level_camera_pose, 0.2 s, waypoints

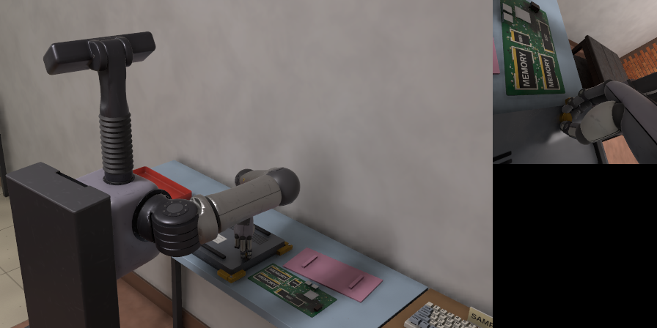R 26 949 1434, 0 100 0, -11 0 -99, 9, tips 10 28 103, 21 48 105, 6 51 105, -8 36 47. Base. Camera 991, 1 43 90, 100 -3 0
R506737609500600500489500401009t500500500i500500500m500500500r500500500 B500500500

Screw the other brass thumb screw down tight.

R506737609500600500478500402000t507517494i497491496m499487494
